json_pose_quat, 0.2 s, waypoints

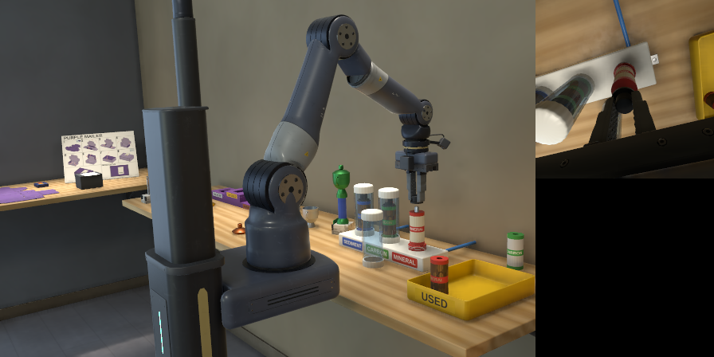R 522 28 186, 0 0 -100, 1 -100 0, 21. Base. Camera -588 -1045 503, 51 84 -16, 85 -52 -5
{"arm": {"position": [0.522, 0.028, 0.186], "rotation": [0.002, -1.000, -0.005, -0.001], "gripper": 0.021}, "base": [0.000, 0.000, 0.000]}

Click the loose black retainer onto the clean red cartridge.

{"arm": {"position": [0.521, 0.028, 0.180], "gripper": 0.000}}
